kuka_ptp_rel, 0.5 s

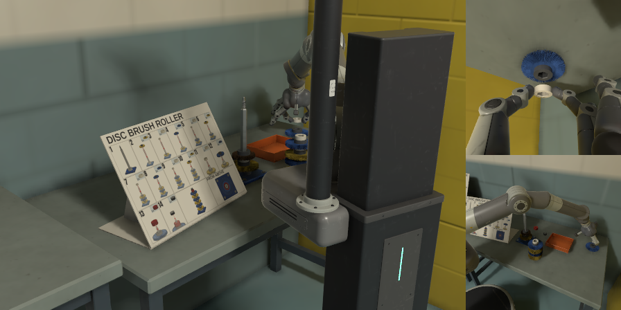R joints 31 62 11 53 -37 39 -71, 837 -418 68, 43 -34 -83, 63 77 1, 31, tips 0 -29 176, 30 101 173, 0 26 178, -30 101 173. Torso joints 638. Base. Camera -873 792 651, 83 -44 -34, -47 -88 0

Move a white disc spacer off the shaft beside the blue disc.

PTP_REL {A1 0.22, A2 1.26, A3 -0.20, A4 1.42, A5 0.34, A6 -2.76, A7 1.35}
GRIP(16.1)
